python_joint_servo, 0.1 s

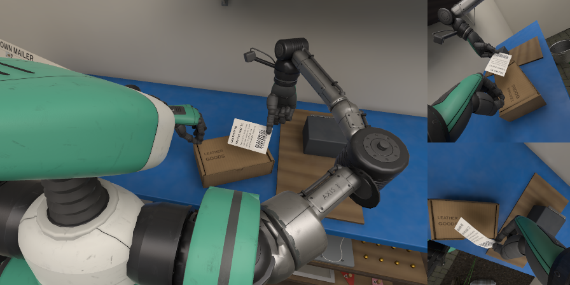R joints 105 50 -87 82 99 -108 42, 486 -261 956, -76 8 -65, 64 -12 -76, 0, tips 15 39 124, 18 49 125, 6 45 63, -10 43 56, -22 42 51. L joints 56 28 -48 123 54 -71 8, 437 -61 924, 10 -21 -97, -45 86 -24, 0, tips 15 -42 123, 21 -53 125, 4 -49 125, -13 -51 122, -28 -53 109. Torso joints 192. Base. Camera -81 -216 1513, 65 13 -74, 20 -98 0
right.servo_j([1.840, 0.877, -1.519, 1.433, 1.719, -1.880, 0.727])
right.gripper.move(0.000)
right.move_thumb(0.015, 0.039, 0.124)
right.move_index(0.018, 0.049, 0.125)
right.move_middle(0.006, 0.045, 0.063)
right.move_ring(-0.010, 0.043, 0.056)
right.move_little(-0.022, 0.042, 0.051)
left.servo_j([0.971, 0.496, -0.837, 2.145, 0.950, -1.247, 0.148])
left.gripper.move(0.000)
left.move_thumb(0.015, -0.042, 0.123)
left.move_index(0.021, -0.053, 0.125)
left.move_middle(0.004, -0.049, 0.125)
left.move_ring(-0.013, -0.051, 0.122)
left.move_little(-0.028, -0.053, 0.109)
torso.move(0.192)
base.move(0.000, 0.000, 0.000)

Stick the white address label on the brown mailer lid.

right.servo_j([1.813, 0.946, -1.499, 1.548, 1.760, -1.838, 0.970])
right.move_thumb(0.018, 0.049, 0.120)
right.move_index(0.019, 0.040, 0.121)
right.move_ring(-0.010, 0.044, 0.055)
right.move_little(-0.021, 0.041, 0.051)
left.servo_j([0.972, 0.496, -0.837, 2.147, 0.950, -1.249, 0.149])
left.move_thumb(0.015, -0.045, 0.122)
left.move_index(0.021, -0.050, 0.124)
left.move_ring(-0.013, -0.052, 0.122)
left.move_little(-0.028, -0.054, 0.109)
